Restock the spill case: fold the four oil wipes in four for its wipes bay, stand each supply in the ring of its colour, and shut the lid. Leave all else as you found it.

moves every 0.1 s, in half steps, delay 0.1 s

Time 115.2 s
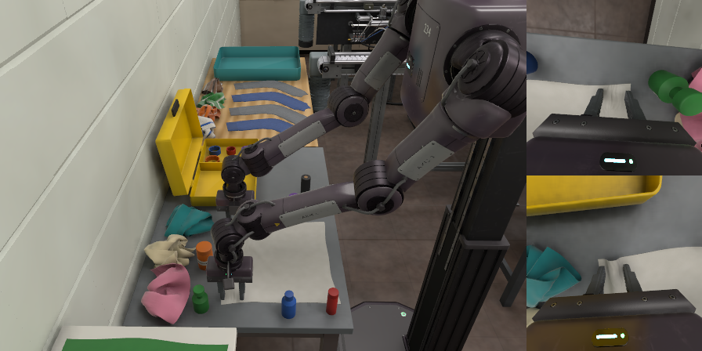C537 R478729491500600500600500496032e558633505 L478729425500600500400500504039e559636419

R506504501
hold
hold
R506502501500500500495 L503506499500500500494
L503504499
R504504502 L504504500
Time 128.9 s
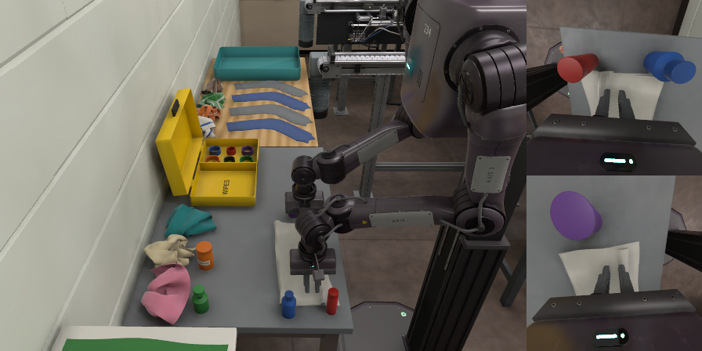C537 R530726484505600500600495495015e608647510 L530726427504600500400504504015e610646412

R500506500 L502506501
R500506500 L502506501
R500504500
hold
R503500499
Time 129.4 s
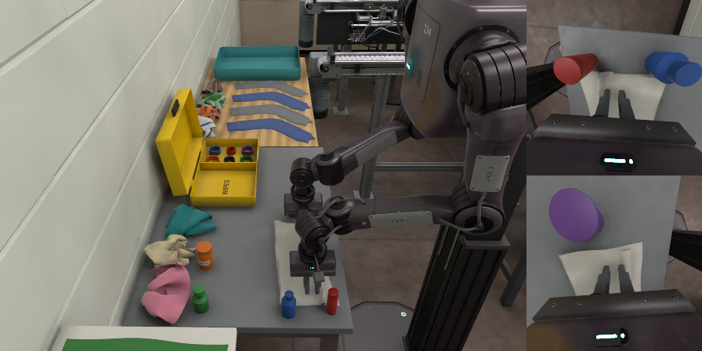C537 R529728484505600500600495495015e607647509 L530728427505600500400505504015e609646413

L503500499
hold
hold
hold
R504498502 L502498501
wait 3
L503500499
R503502499 L503502499
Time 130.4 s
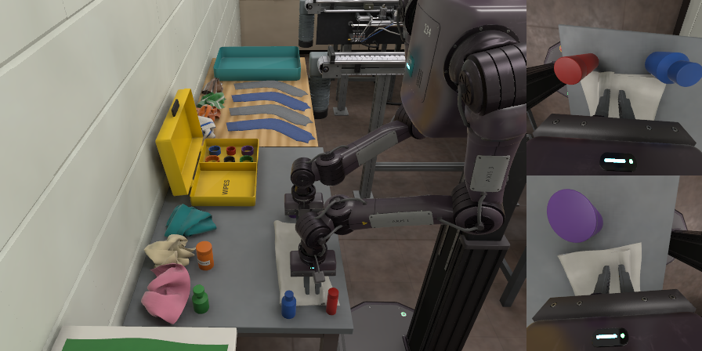C537 R530728484505600500600495495015e608647509 L530728427504600500400504504015e610646413

L502504501
R502502501 L502504501
R502502501500500500508 L504504500500500500508
R506502501 L507504499
R509502500500500500515 L509504500500500500515
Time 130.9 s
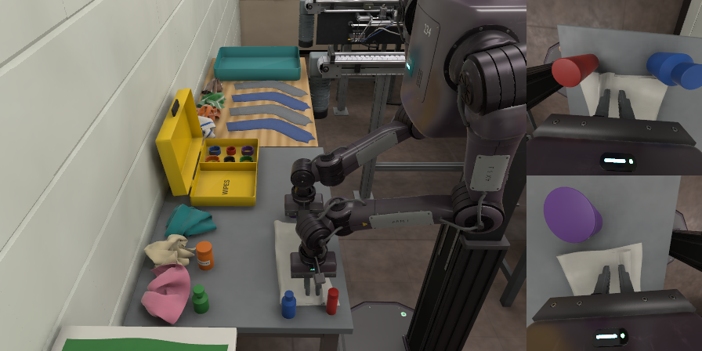C537 R530728484505600500600495495015e608647509 L530729427504600500400504504015e610645414

R512500499 L513504502
R512500499500500500522 L513506500500500500522
R511500501 L512506499
R509502500500500500507 L510504498501500498508
R507502499 L512504499
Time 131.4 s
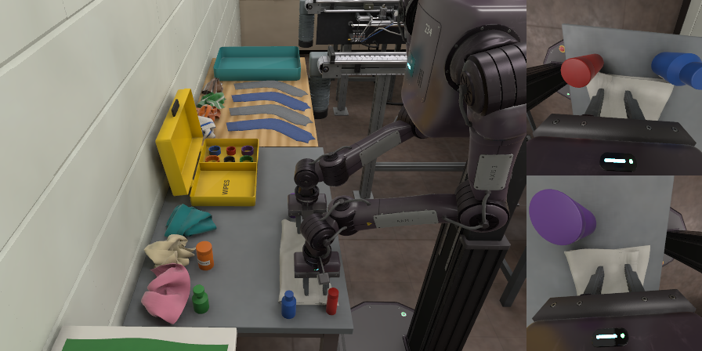C537 R532729484505600500600495495043e610646509 L533729427504600500400504503042e612645414

R510502498500500500507 L510504498500500500508
R512502499 L514504498
R512502499500500500507 L512504499501500498507
R512502499 L513504500
R509502500500500500507 L512504499499500497507
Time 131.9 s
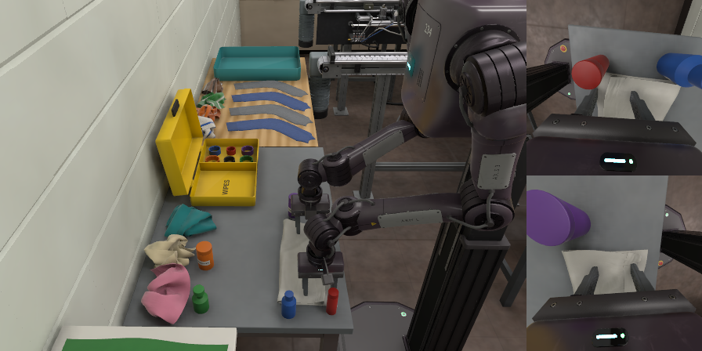C537 R534729484504600500600496495058e612646510 L535729427503600501400503504059e614644414

R511502501 L513504500
R511502501501500498508 L512504499499500497507
R512502499 L514504498
R509504500500500500507 L513504500501500498507
R511502501 L513502500
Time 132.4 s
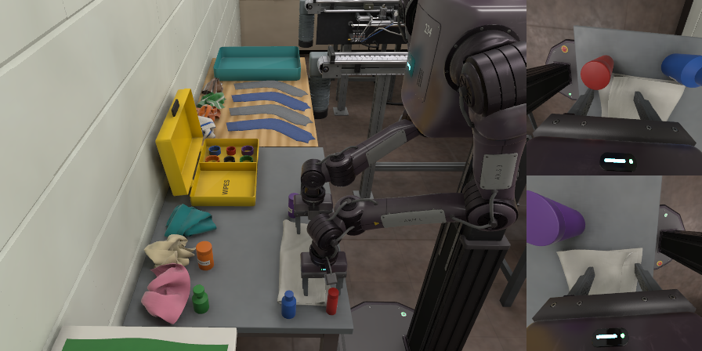C537 R537729484504600500600496495079e613646510 L537729426504600500400504503079e616644414

L512502499
R506502501
L504504500
hold
hold
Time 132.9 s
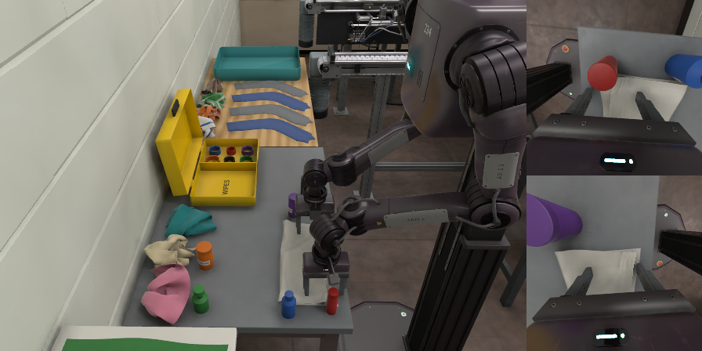C537 R537729484503600500600497495081e615646511 L538729426503600500400503503080e617644414

hold
R504490502 L504492500
R504478502499500497491 L504480500499500497491
R500476500 L500476500
R496480498500500500475 L493480501499502502476
R484486501501500503500 L481486502
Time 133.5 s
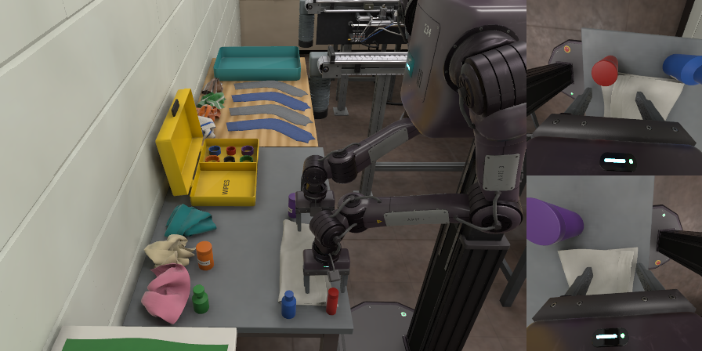C537 R538725484505600500600495495080e615646512 L538726426504600500400504503080e617644411

R477492502501500503475 L467490503501500503474
R470496502501500503500 L455494504501500503500
R463496501501498503485 L451496504499502502484
R465498502499498502500 L451498504499500502500
R468498501499500502489 L455500504501500503489
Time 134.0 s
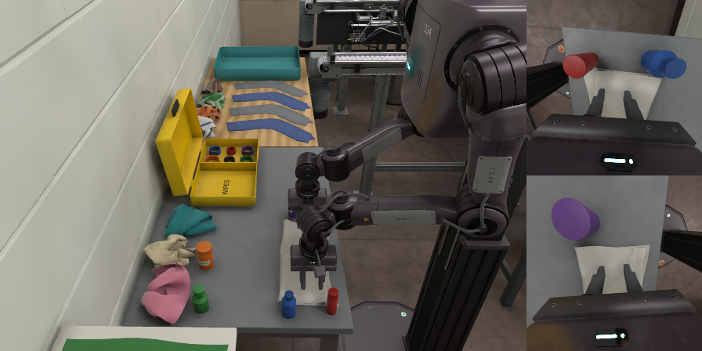C537 R530723484502600501600498496027e610647512 L528723427502600500400502505027e609646411

R470502501 L457502505
R472504502499500502496 L460504504499500502496
R482510500 L473510504
R494514499 L490514502
R499516502 L500516500
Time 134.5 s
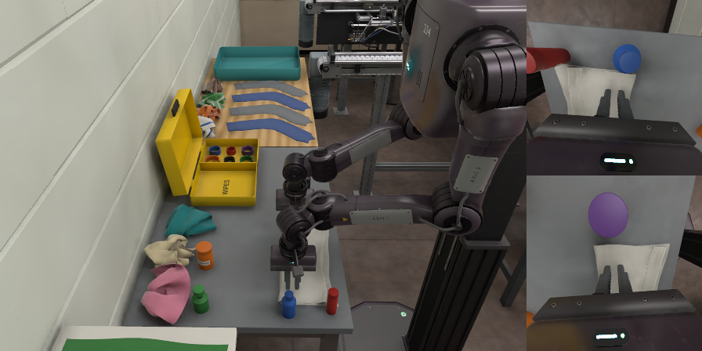C537 R522725485502600500600498496012e604647509 L517725428501600499400501505012e599647414

R502514501 L502514501
R503508499 L502508501
hold
hold
hold
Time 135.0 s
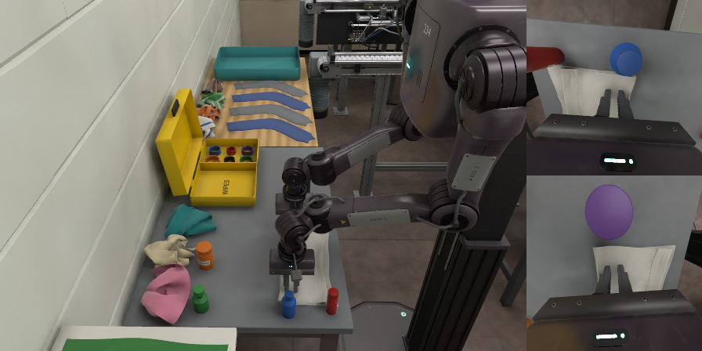C537 R522728485501600500600499496012e603647507 L516728428501600500400501505012e599646416

L502500501
R502500501 L502502501
R502502501 L503504499
L503504499
R503500499 L504504500
R506500501 L506504501
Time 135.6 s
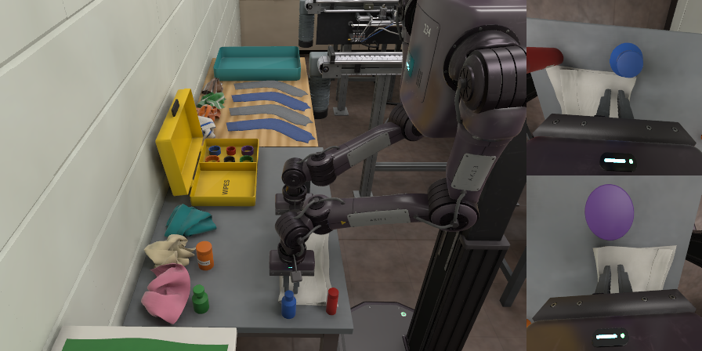C537 R522728485501600500600499496012e603647507 L516729428501600500400501504012e598646417

R511500501 L511504501
R515500501 L518506500
R521502499 L526506502
R526502502 L535504502
R529502501 L538504499
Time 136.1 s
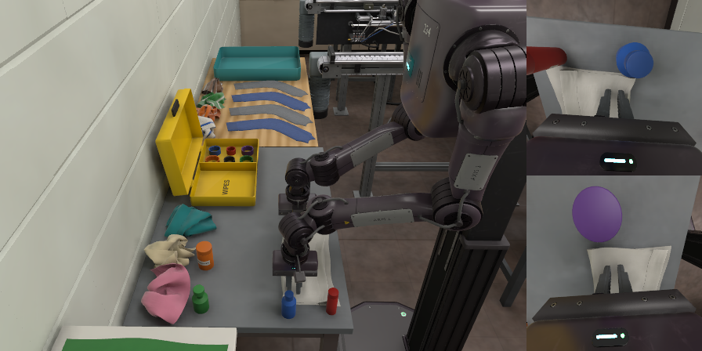C537 R525729485501600500600499496012e606647507 L519729429500600500400500504012e601646417

R533504501 L540504500
R535504502 L545506500
R538506501 L547506501
R540506500 L548504502
R544506502 L549506500
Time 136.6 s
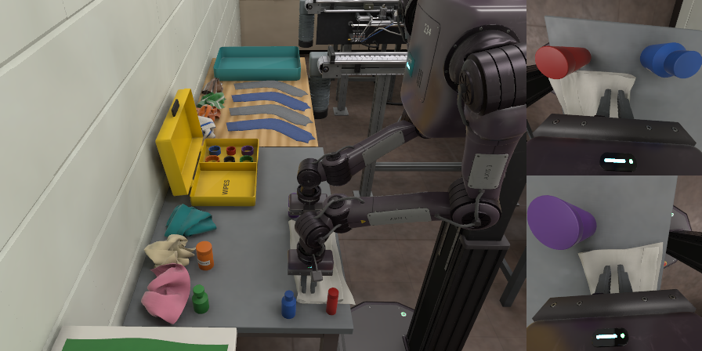C537 R532729485501600500600499496012e613646509 L528729429500600500400500504012e610645416

R543506504 L547506500
R541504503 L547506501
R537504503 L543506499
R532504503 L540504500
R529504501 L535506502
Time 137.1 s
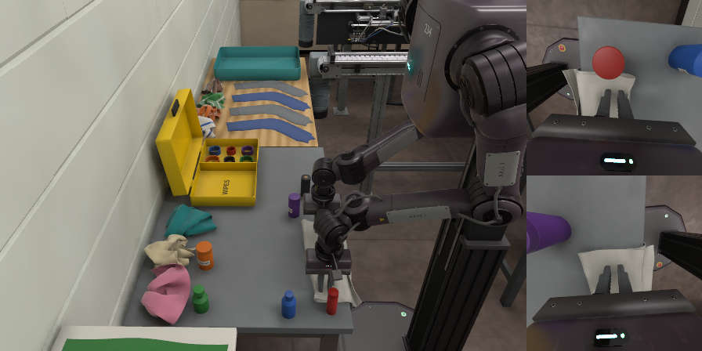C537 R543729486501600500600499496012e621644511 L540729429500600500400500504012e620643416

R524504501 L529506501
R520504501 L525506499
R515504501 L519506498
L513504500
R506504501
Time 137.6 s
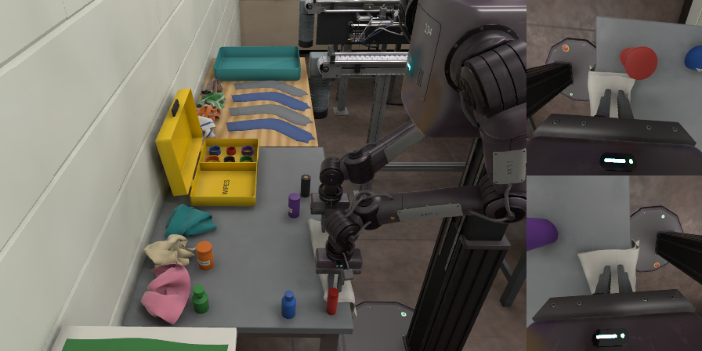C537 R548729486501600500600499496012e626643512 L545729429500600500400500504012e624641415

hold
L505506498
hold
hold
hold
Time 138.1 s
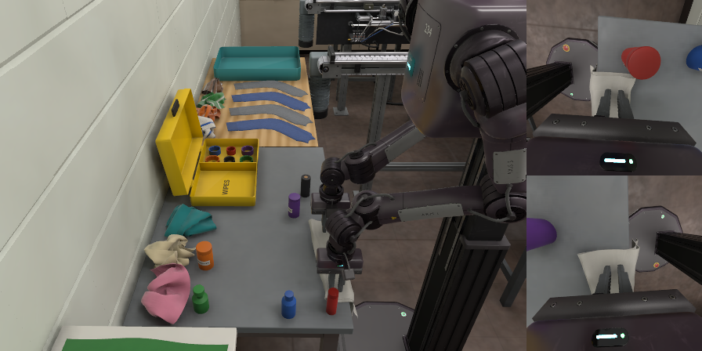C537 R548729486501600500600499496012e626643512 L546729430500600500400500504012e625641415

hold
hold
hold
hold
hold
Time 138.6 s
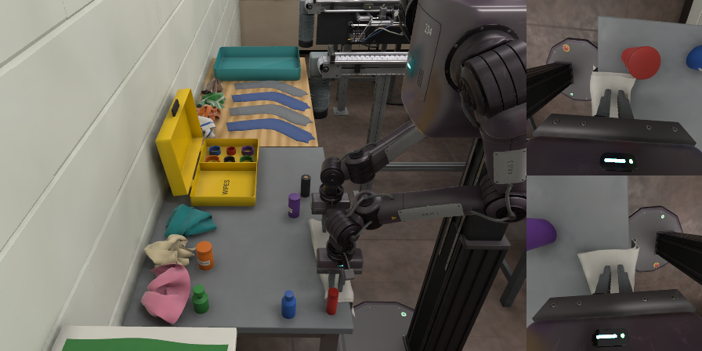C537 R548729486501600500600499496012e626643512 L546729430500600500400500504012e625641415

hold
hold
hold
hold
hold
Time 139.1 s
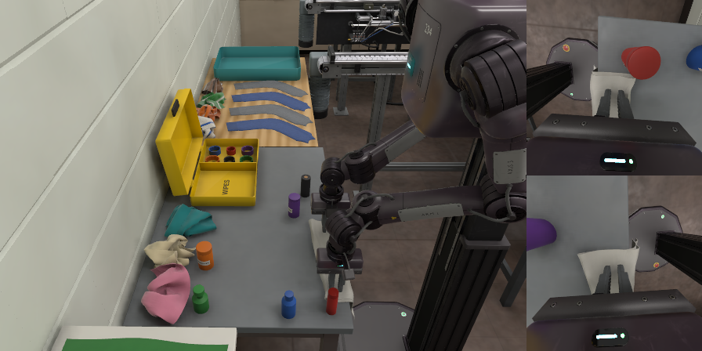C537 R548729486501600500600499496012e626643512 L546729430500600500400500504012e625641415

hold
hold
hold
hold
hold
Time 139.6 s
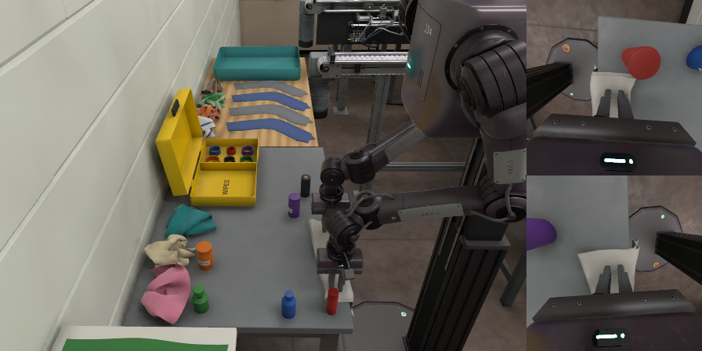C537 R548729486501600500600499496012e626643512 L546729430500600500400500504012e625641415

hold
hold
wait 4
R502504501 L503504499
R497504501 L498506499
R490504502 L491506500
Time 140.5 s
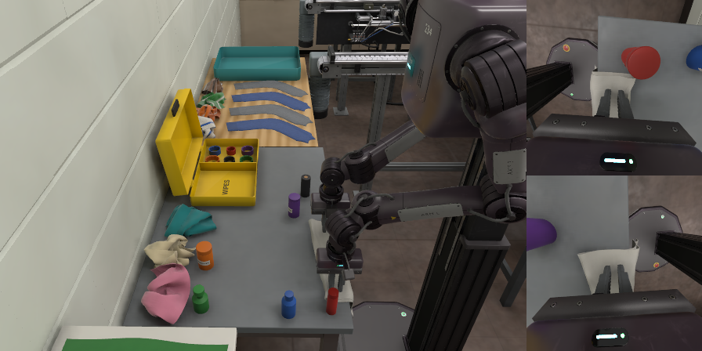C537 R548729486501600500600499496012e626643512 L546729430501600500400501504012e624641415

R484504501 L482506500
R477504502 L474504498
R472504502 L470504498
R469504500 L464506500
R466504501 L463506501
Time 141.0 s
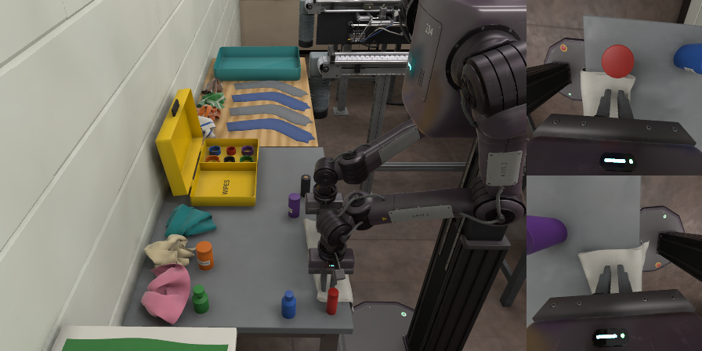C537 R543729486501600500600499496012e622644511 L540729430501600500400501505012e620642416

R463504501 L462504501
R461504502 L458504499
R462504501 L455504500
R462504501 L457504501
R462504501 L457504501
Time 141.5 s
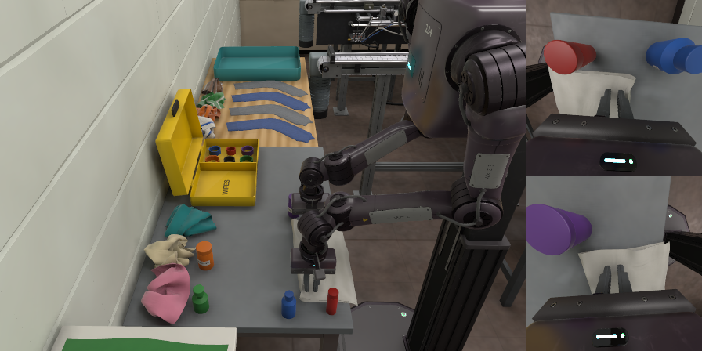C537 R533729486501600500600499496012e614646509 L528729430501600500400501505012e610645416

R463504501 L459504501
R465504502 L462504501
R468504501 L464504500
R472504502 L469504500
R477504502 L473504500
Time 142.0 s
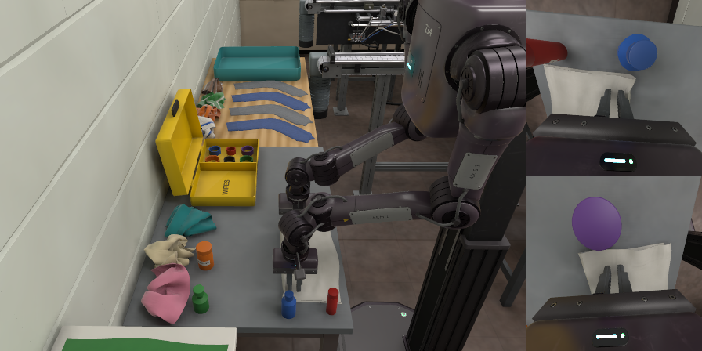C537 R524729486501600500600499496012e605647507 L518729430501600500400501505012e599646418

R481502502 L478504500
R484502501 L484504501
R489504499 L489504499
R494504499 L496504498
L498504499
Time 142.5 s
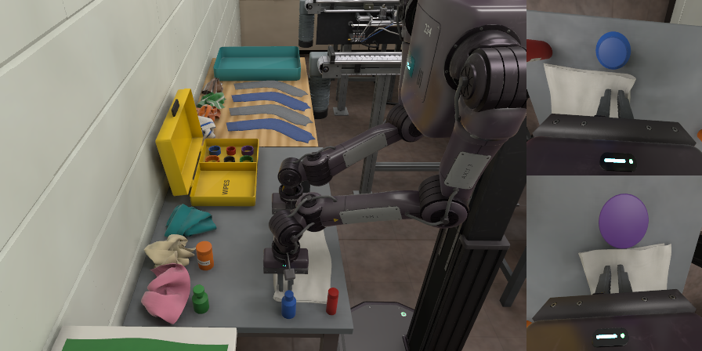C537 R519729487501600500600499496012e601647506 L513729430501600500400501505012e594646419

R500502500
hold
hold
R500486500 L503488499
R500468500500498500503 L503470499500500500503
R500454500500492500500 L501456498500506500500
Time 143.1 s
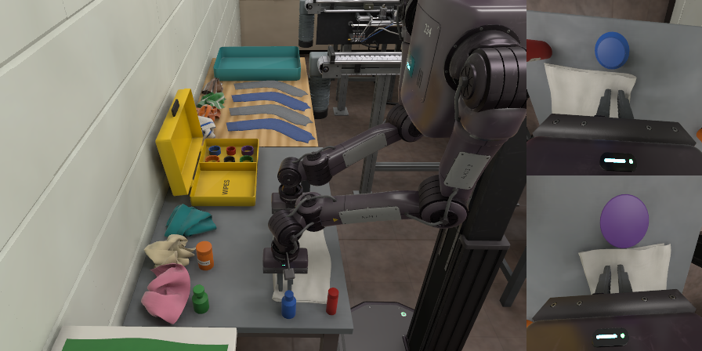C537 R519728487501600500600499496012e601647506 L512728430501600500400501504012e594646418

R502452501502484501505 L505452498500510500505
R500456500500476500500 L509456500500516500500
R496462500500468500503 L509462500500522500508
R491468500500466500500 L509468500500524500500
R489472499499466502504 L511472501502522501504
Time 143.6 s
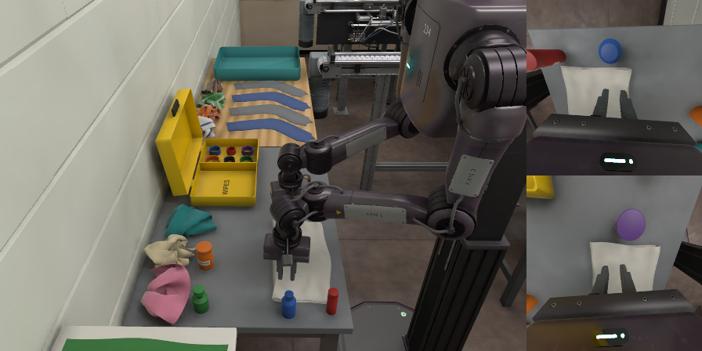C537 R519716487501600500599499514020e601647513 L513717430501600499401501517020e596647410

R491474500499464502500 L512476499502522501500
R494480499500464500500 L512480499500524500500
R494486499500466500500 L510484498500524500500
R493490501500466500504 L509488500500522500504
R493490501500466500500 L509492500500520500500
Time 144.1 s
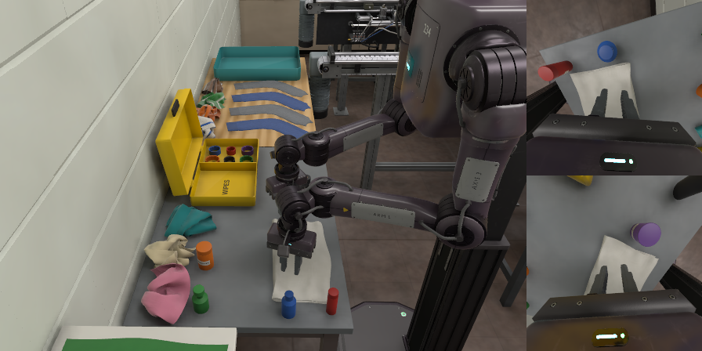C537 R516710486500600500590500544024e600647516 L516711430500600500407500536024e599647405

R493492501500466500500 L507492499500522500500
R495492502500466500500 L506492501500522500500
R495492502500466500504 L506494501500522500504
R494494499499466502500 L506494501500522500500
R494494499499466502500 L507494499500520500500
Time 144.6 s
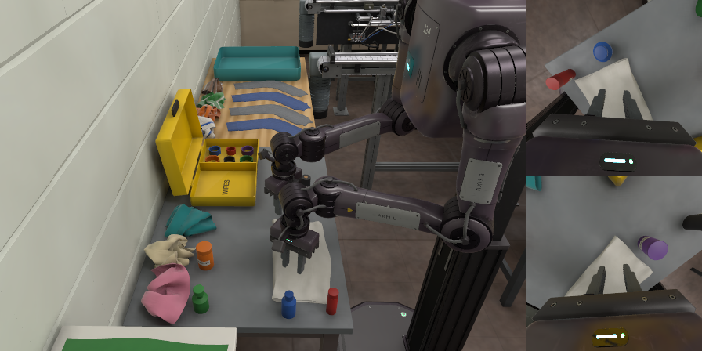C537 R513708487500600501568500573032e598647516 L517709430500600500418500557032e601647402

R496494500500466500500 L507494499500520500500
R495494502500464500504 L506494501500522500504
R496496500500464500500 L506496501500522500500
R496496500500466500500 L506496501500522500500
R495496502500466500500 L504496500500522500500
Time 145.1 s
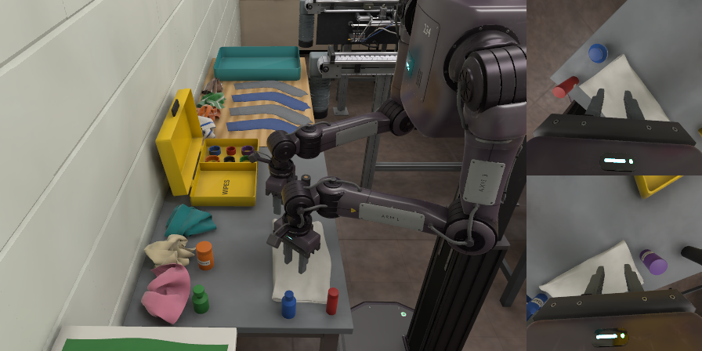C537 R511707486500600500540500592036e597647516 L519707430500600500431500573036e602647401

R495496502500466500504 L504496502500522500504
R496496500500466500500 L505496503500522500500
R496496500500466500500 L506496501502522501500
R496496500500466500500 L506496501502522501500
R497496501500466500504 L508496502500520500504
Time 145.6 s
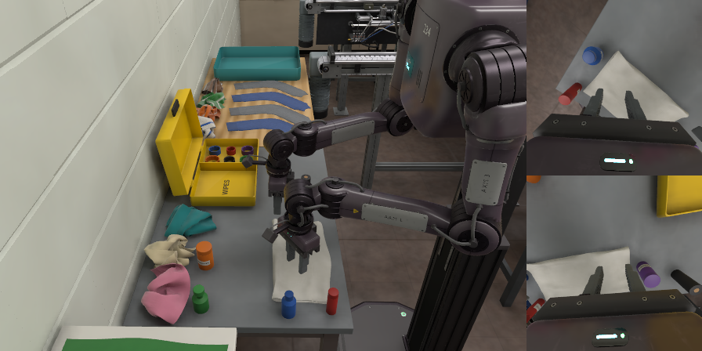C537 R509706487500600500508500600040e596647516 L520706430500600500448500586040e604647400

R498496499500466500500 L506496501500520500500
R498496499500464500500 L506496501500522500500
R497496501500464500500 L505496503500522500500
R497496501500466500503 L505496503500520500503
R498496499500466500500 L506496501500520500500
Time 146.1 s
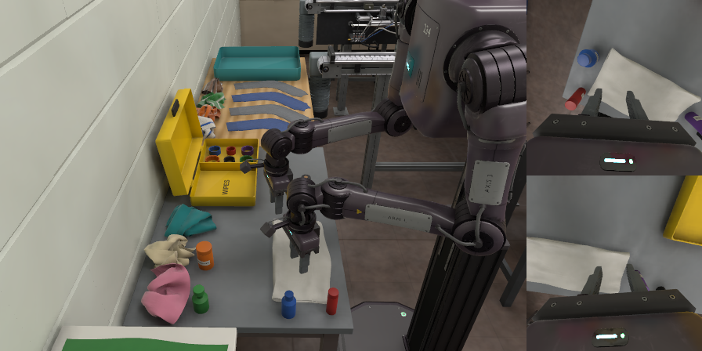C537 R508705487500600500474500596044e594647515 L521706431500600500467500595044e605647400

R498496499500466500500 L506496501500520500500
R500496500500466500500 L508496502500520500500
R500496500500466500503 L510496503500520500503
R501496498500466500500 L509496505500520500500
R499496497498464499500 L506496505500518500500
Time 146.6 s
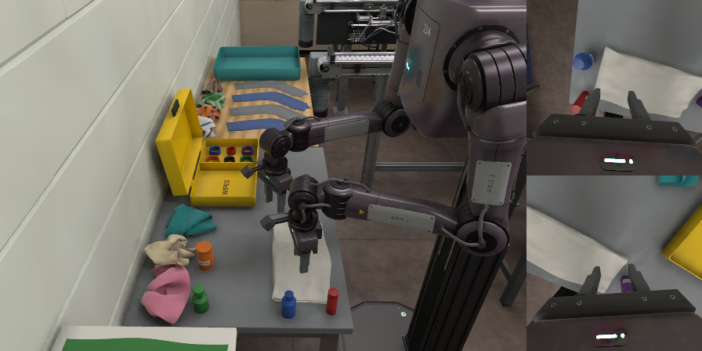C537 R507704486500600500443500582050e593647514 L522705431500600500486500599050e607646399

R499496497498464499500 L506496505500518500500
R499496497500466500503 L508496506500520500503
R500494496500466500500 L508496506500520500500
R500494496499466502500 L508496506500520500500
R500496496499466502500 L508496506499520502500
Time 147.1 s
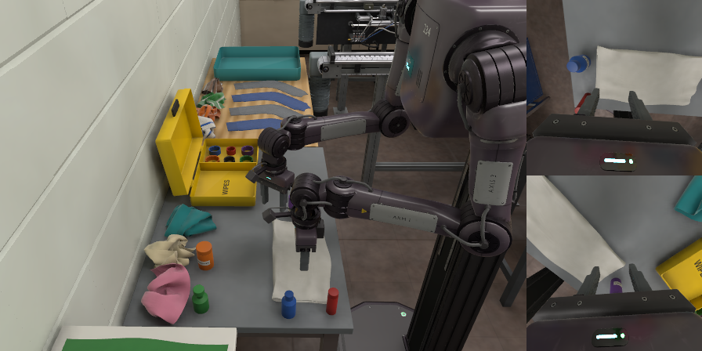C537 R507704485500600500419501559053e591647513 L524704433501600500505500600053e608646399

R502498496500466500503 L508496506499518502500
R500498496500466500500 L507498508500518500500
R500498496500466500500 L506498510501520498504
R498496495500464500500 L504498509500520500500
R499496493500464500500 L504496509500520500505
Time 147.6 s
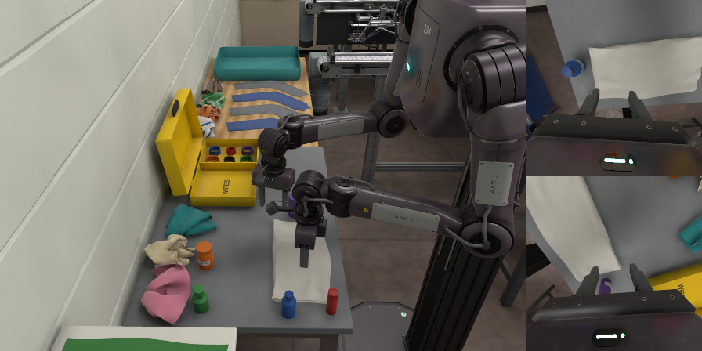C537 R506703484500600499404500529056e589646512 L525703435500600500524500597053e608646398

R499498493500466500500 L506496510500520500500
R501498494500466500504 L506498510502518501500
R499496493500466500500 L504498509500518500500
R499498493500466500500 L503498511500520500500
R497500492500466500500 L501500512500518500500
